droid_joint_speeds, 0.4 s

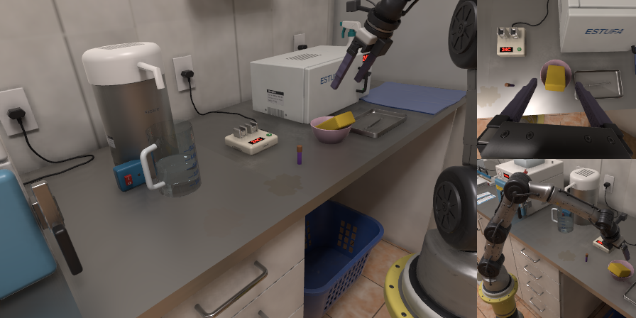R joints 51 20 2 95 29 44 119, 392 -348 178, 49 -6 -87, -12 -99 0, 79. Camera -38 365 374, 70 -55 -45, -65 -76 -8

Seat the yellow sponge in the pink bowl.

done
